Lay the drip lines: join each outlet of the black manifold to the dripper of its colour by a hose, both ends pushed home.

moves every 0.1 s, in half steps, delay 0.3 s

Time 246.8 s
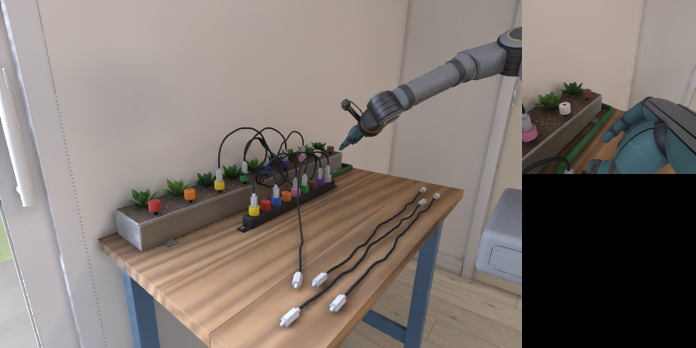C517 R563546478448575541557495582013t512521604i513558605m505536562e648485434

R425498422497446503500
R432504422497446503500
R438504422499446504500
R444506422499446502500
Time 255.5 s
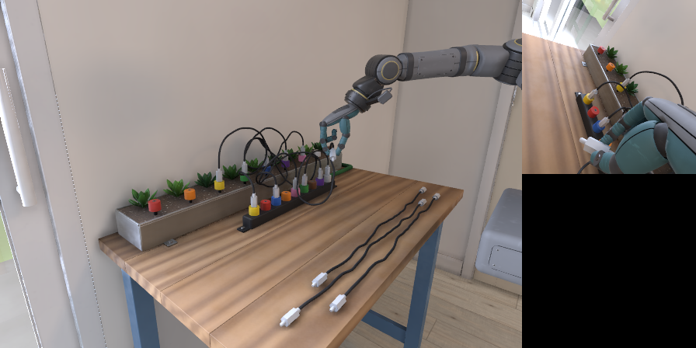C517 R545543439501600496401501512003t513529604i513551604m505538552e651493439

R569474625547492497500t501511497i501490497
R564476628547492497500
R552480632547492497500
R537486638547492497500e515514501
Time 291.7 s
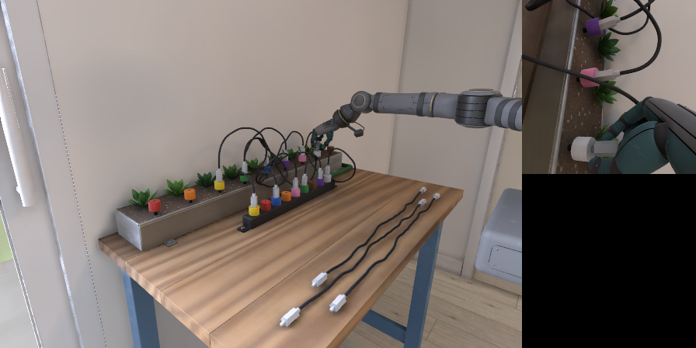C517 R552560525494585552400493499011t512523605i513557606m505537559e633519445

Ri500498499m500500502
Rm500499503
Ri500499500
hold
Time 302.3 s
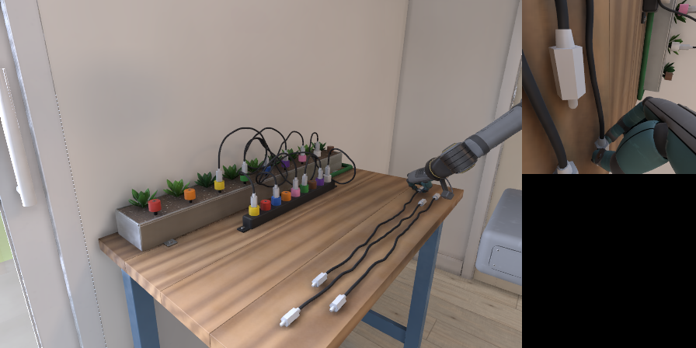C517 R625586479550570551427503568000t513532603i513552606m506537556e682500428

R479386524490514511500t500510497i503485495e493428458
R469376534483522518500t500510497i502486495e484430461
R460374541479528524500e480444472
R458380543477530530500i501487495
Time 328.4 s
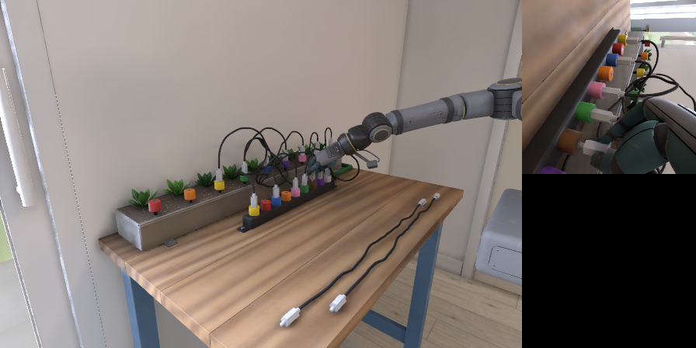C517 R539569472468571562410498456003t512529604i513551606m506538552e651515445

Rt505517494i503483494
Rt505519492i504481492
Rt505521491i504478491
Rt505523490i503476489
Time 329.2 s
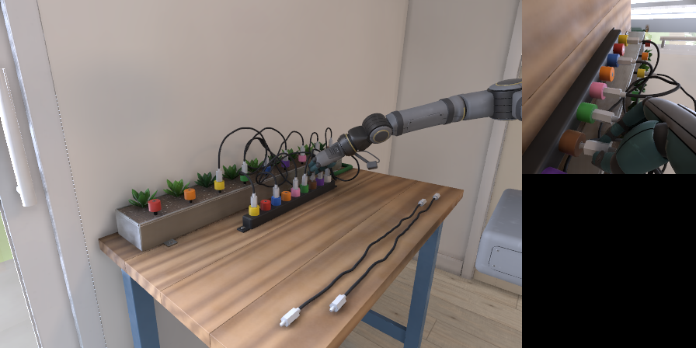C517 R539569472468571562410498456002t512531604i513551605m506538552e652515445

R501506503t507532482i507469483e502508501
R503508503i507468482e502508501
R505512504t508533481e506510500
R504514506t508532482e502510501
R506516506
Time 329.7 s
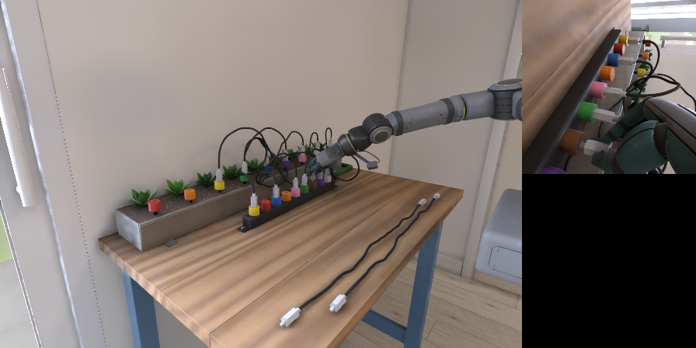C517 R539569472468571562410498456001t512531604i513551605m506538552e652515445

R506518508
R506520508
R506520508
hold
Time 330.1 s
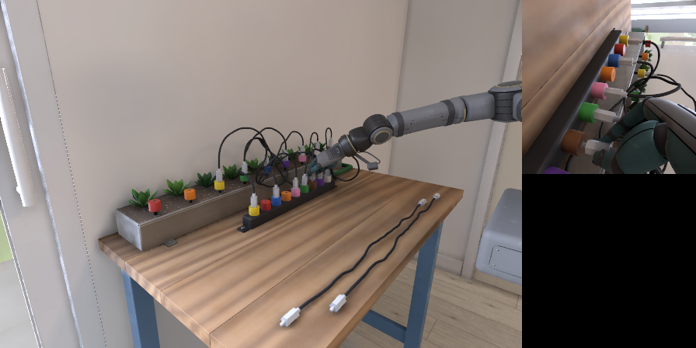C517 R539570472467571562411498455000t512532603i513551606m506538552e652517445

hold
Rt506531483i508466480
hold
hold
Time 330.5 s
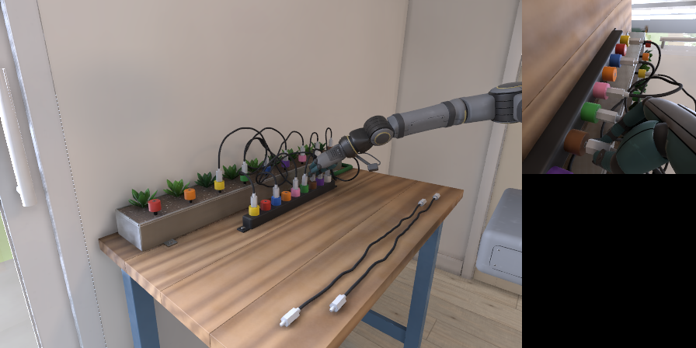C517 R539570472467571562411497455000t511532603i513552606m506538552e652517445

R502508505
R499500502t505524489i505473487
Rt502509497i502490497
Rt500499500i500501500
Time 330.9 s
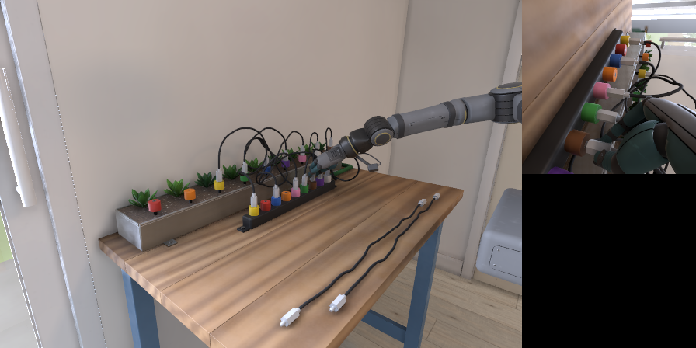C517 R539570472467571562411497455000t510532603i513552606m506538552e652517445

hold
Rt500498500i500501500
Rt500498500i500501500
Rt500494500i500503499m500500501
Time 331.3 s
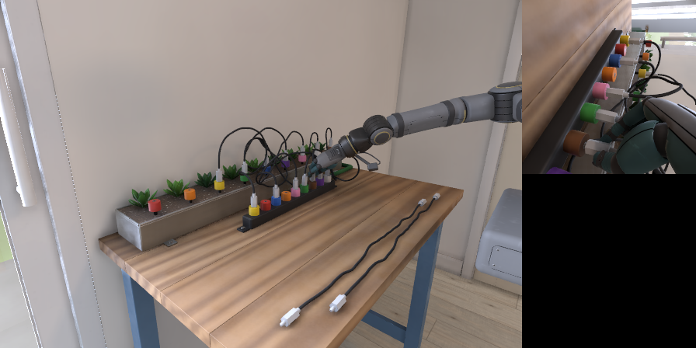C517 R539570472468571562410498456003t511530604i513554606m506538552e652517445

Rt501494500m500499505
Rm500498506
Rt502497501i499500500m500499507
R500498500i500498500m500500505
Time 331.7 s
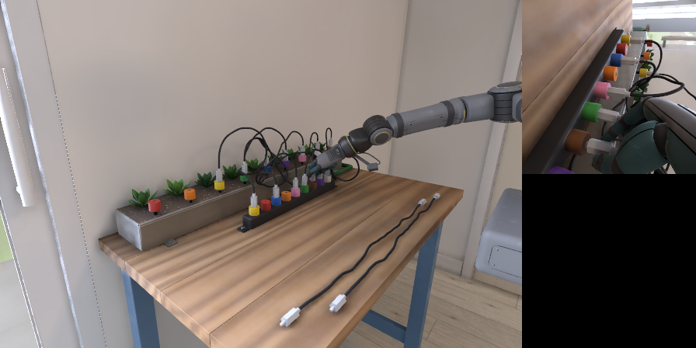C517 R539570472468571562410498456008t510527604i513556606m506538553e652516445

R498490499499500502500m500500504
R497482501499500504500
R496476501498500506500
R497474501
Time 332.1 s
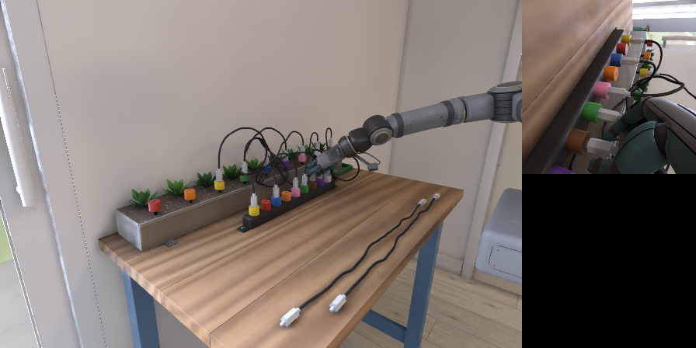C517 R539570472468571562410498456011t512523604i512557605m506536560e652516445

R497480501
R497488501499500502500
Rm499501501
hold
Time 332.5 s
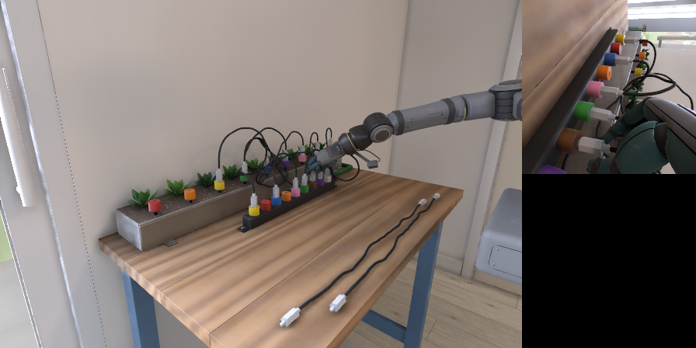C517 R539567472466571562410496456011t512523605i513556605m506536562e653515445

hold
hold
R501502496
R503502492t500503500i500498500
Rt500505500i500496500
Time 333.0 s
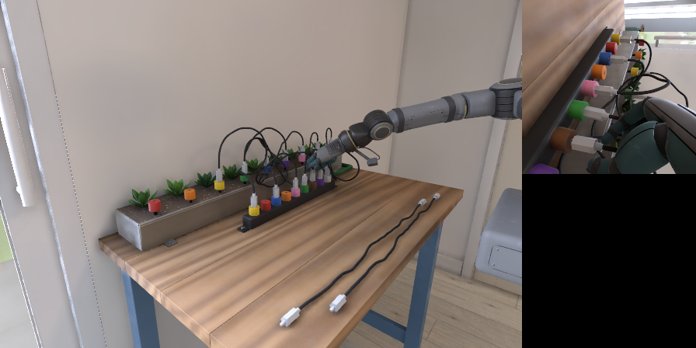C517 R539566473466571561410495456011t512523605i513556605m505537562e652515445

Rt500505500
Rt500505500i500496500
Rt500505500i500496500
Rt500505500i500496500
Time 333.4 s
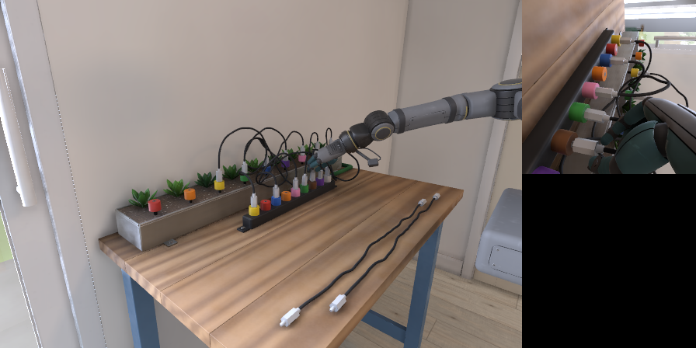C517 R539566472466571561410495456006t512526605i513553605m505537562e653515444

Rt500505500i500495500
Rt500501500i500498500
Rt501507498i501493498m500500499
Rt501512496i502488496m501500497
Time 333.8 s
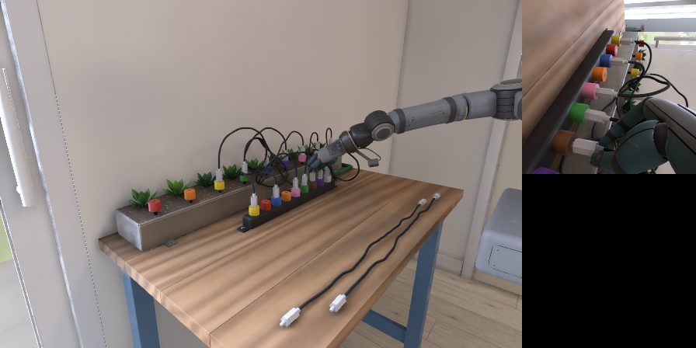C517 R539566472466571561410495456000t512531605i513550606m505537563e653515444

R499502502i502488496
R499504502m500500497
R501508504t501509497i501491497m500500497
R500512506t502510497i502490497
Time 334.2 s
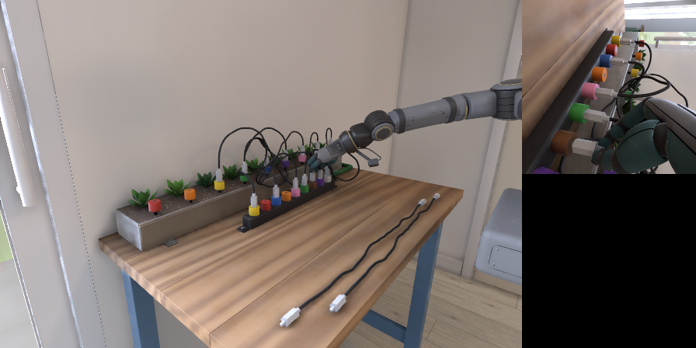C517 R539566472466571561410495456000t512532605i513548606m506537560e653515444

R500516506t502512496i502488496m500500497
R500520506t502513495i502486495
R502524505t503515495i503484494m500500497
R502528505t503516494i503482493
R504530508t504517493i504480492m500500498
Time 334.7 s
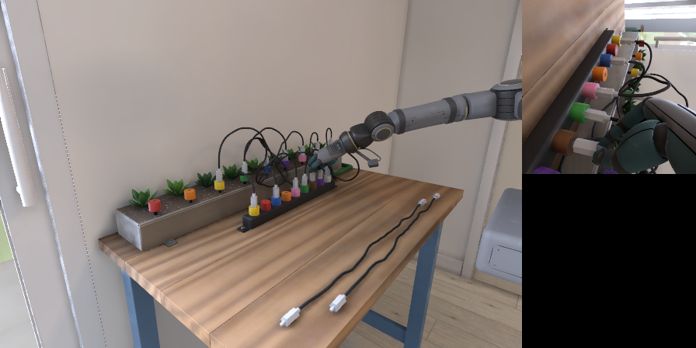C517 R539567472465571562411495456000t511533604i513549606m505537557e653516445

R503532510t505517493m500500498
R503532510m500501498
hold
R502530507
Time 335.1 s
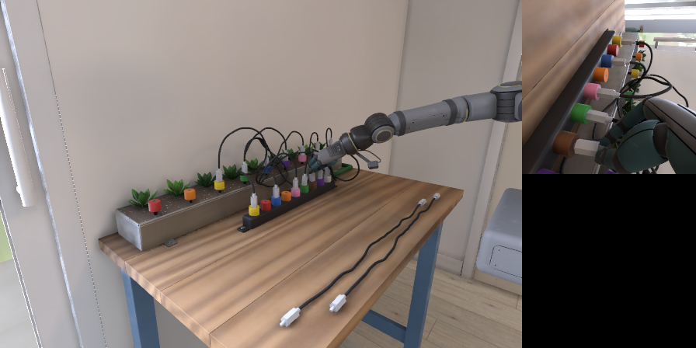C517 R539568472465570562411494455000t510535604i513549606m505537554e653517445

R502530507
R502530507498500495500
hold
hold
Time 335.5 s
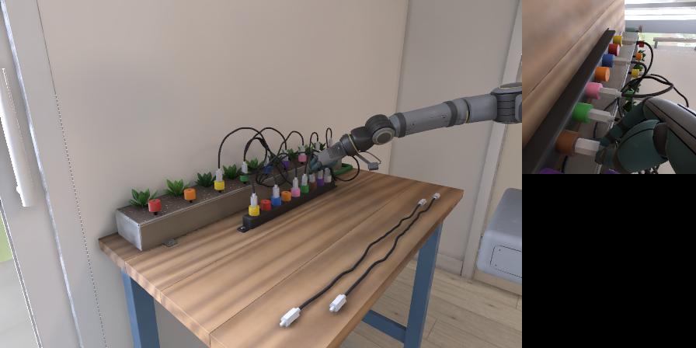C517 R539568472464570562411494455000t509535604i513549606m505538553e653517445

hold
R503516503
R504504499t505516493
R504502499t505510496i503486494m500500502e503494499
R504502499t503497499i501498498m500499506e504502499
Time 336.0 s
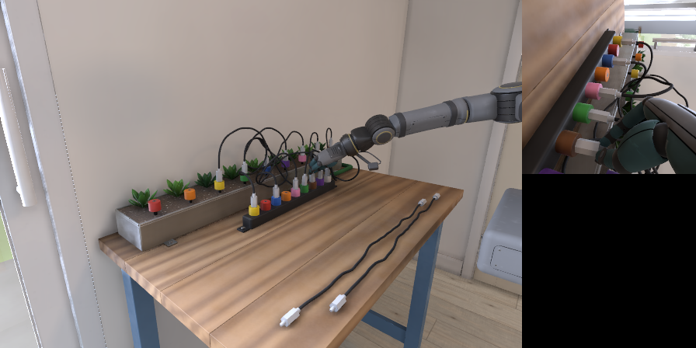C517 R539568472463570561411493455000t509535604i513549606m505538553e653517445

Rt502488500i500507499e500502500
Rt502487501i500508500m500499507
Rt501487501i499508500
Rt500494501i499506500m500499503
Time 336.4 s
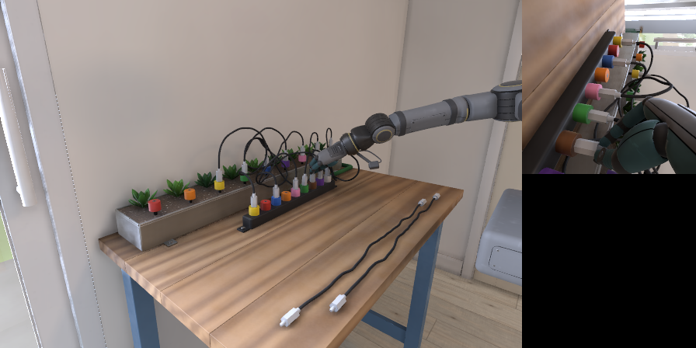C517 R539568472465571561411495455000t511533604i513550605m505537556e654516444

Rt500498500i500502500m500500502
R501498498t500501500i500499500
R506486489
R512472479
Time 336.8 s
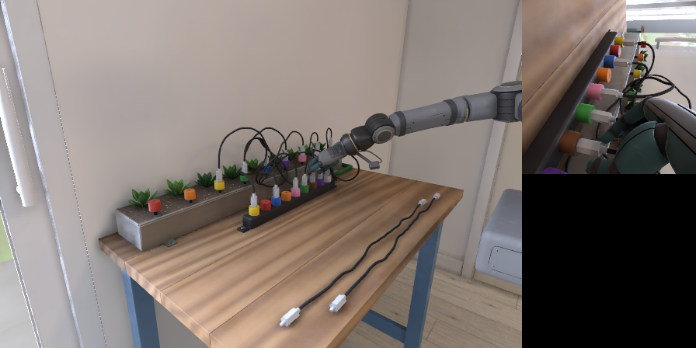C517 R540568472465571561411495455015t513520605i512559605m505536562e654516444

R521454465
R528438455
R535420448e546460482
R538406445
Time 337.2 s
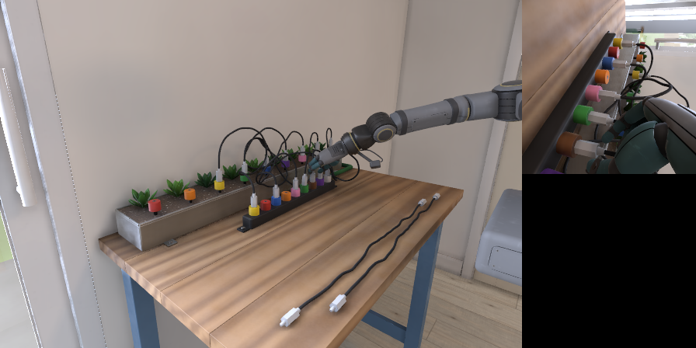C517 R541566470465571561411495455013t513521605i513557605m505537563e656514444

R538398450
R536400455
R532408462
R527422471
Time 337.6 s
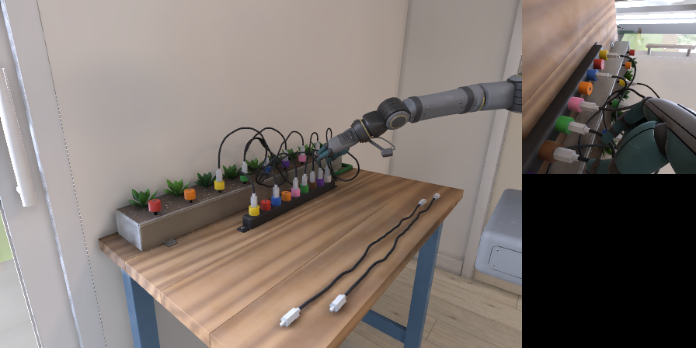C517 R546554462465571561411495455013t513521605i513557605m505537563e663507441

R517446481
hold
hold
hold
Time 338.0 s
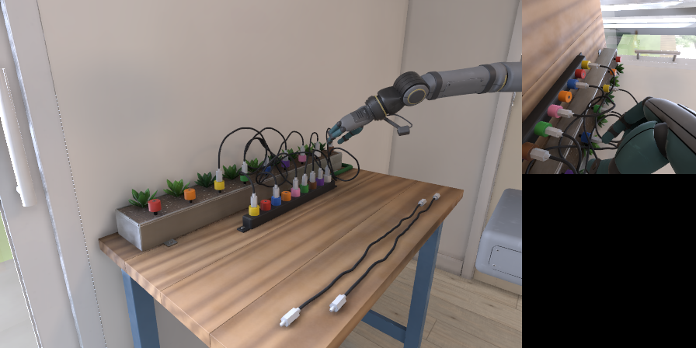C517 R551539456465571561411495455013t513522605i513557605m505537563e668499436

hold
hold
hold
R499500502
R499500504
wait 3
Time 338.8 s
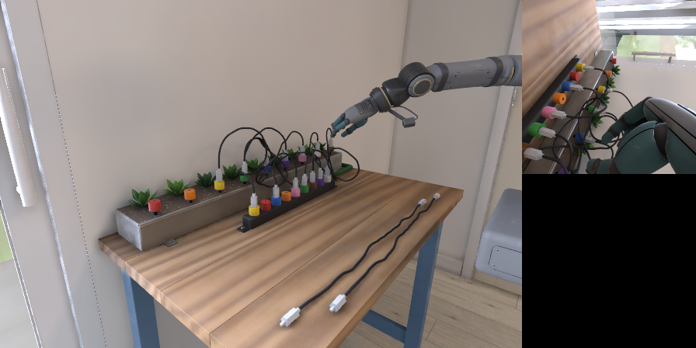C517 R552537456465571561411495455013t513522605i513557605m505537563e668499436

hold
B500502500
B499509500
B499519500
R497500497 B499530500
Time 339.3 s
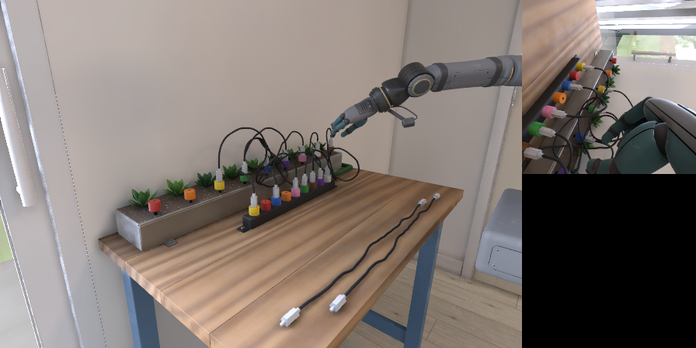C517 R551537456465571561411495455013t513522605i513557605m505537563e668499436

B499540500
B498549500
B497557500
B497563500
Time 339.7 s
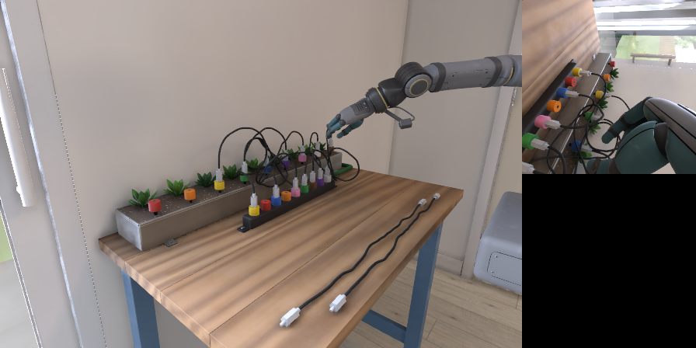C517 R545537448465571561411495455013t513521605i513557605m505537563e661499428

B497568500
B497572500
B497575500
B497575500
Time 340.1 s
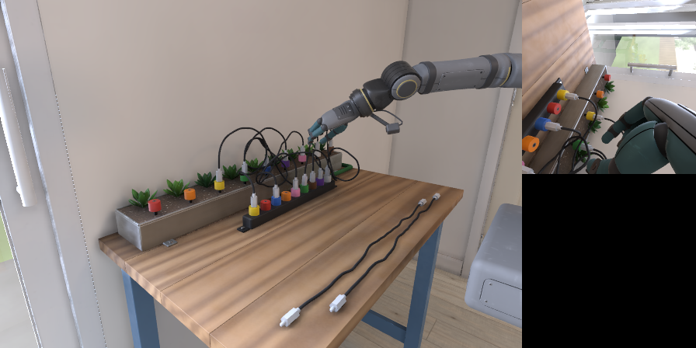C517 R529537429465571561411495455013t513521605i513557605m505537563e645499410

B497574500
B497571499
B497567499
B497561500
